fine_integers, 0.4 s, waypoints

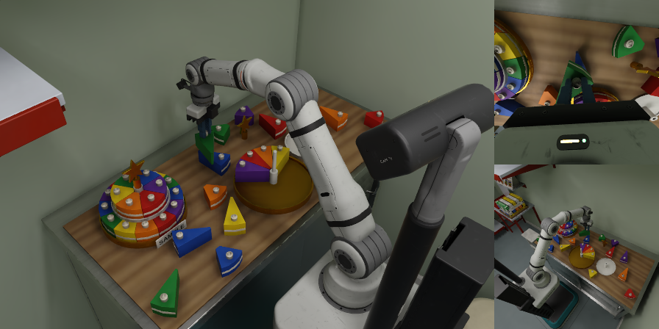R 680 -60 1060, 1 0 -100, 18 -98 0, 18. Base. Camera -180 646 1941, 51 -53 -68, -72 -69 0
67998,-6023,106047,31273,2884,86,1775,0,0,0

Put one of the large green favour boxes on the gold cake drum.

60173,-19055,106182,30996,-5018,64,1498,-2,1,-5
